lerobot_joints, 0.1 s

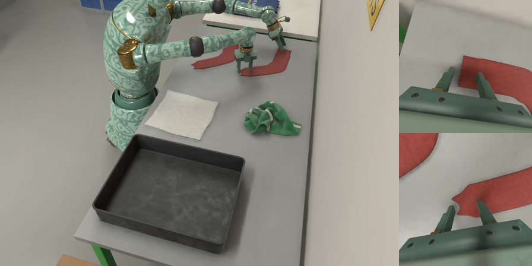R joints 122 -12 -109 39 -99 101 -98, 660 52 21, 3 1 -100, 90 44 3, 51. L joints 114 31 -97 40 -101 62 -13, 838 341 29, 57 -9 -82, -11 -99 3, 51. Torso joints 121. Base. Camera 815 -1437 1063, -18 67 -72, 96 27 1
{"right_j1.pos": 121.9, "right_j2.pos": -12.2, "right_j3.pos": -109.2, "right_j4.pos": 39.4, "right_j5.pos": -98.8, "right_j6.pos": 100.7, "right_j7.pos": -98.2, "right_grip.pos": 46, "left_j1.pos": 113.8, "left_j2.pos": 30.8, "left_j3.pos": -97.2, "left_j4.pos": 40.2, "left_j5.pos": -101.0, "left_j6.pos": 61.9, "left_j7.pos": -13.1, "left_grip.pos": 46, "t1.pos": 120.7, "forward.pos": 0.0, "left.pos": 0.0, "turn_left.pos": 0.0}

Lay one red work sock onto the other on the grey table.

{"right_j1.pos": 121.5, "right_j2.pos": -12.2, "right_j3.pos": -109.2, "right_j4.pos": 39.5, "right_j5.pos": -98.9, "right_j6.pos": 100.3, "right_j7.pos": -97.9, "right_grip.pos": 46, "left_j1.pos": 113.5, "left_j2.pos": 30.3, "left_j3.pos": -97.1, "left_j4.pos": 39.4, "left_j5.pos": -100.8, "left_j6.pos": 61.7, "left_j7.pos": -13.4, "left_grip.pos": 46, "t1.pos": 120.7, "forward.pos": 0.0, "left.pos": 0.0, "turn_left.pos": 0.0}
